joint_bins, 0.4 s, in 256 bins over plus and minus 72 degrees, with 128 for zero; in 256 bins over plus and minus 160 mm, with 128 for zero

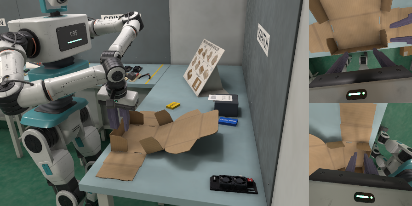R joints 61 47 -58 93 -88 95 126, 449 -204 118, -17 33 -93, -98 -11 14, 27. L joints 98 -8 -111 84 -79 70 -85, 376 -102 88, 0 0 -100, 11 -99 0, 100. Torso joints 386. Base. Camera 883 -972 564, -34 86 -38, 94 34 -5

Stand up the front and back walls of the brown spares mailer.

146 97 122 68 122 137 103 104 128 128 128 128 128 128 128 199 128 128 128 128
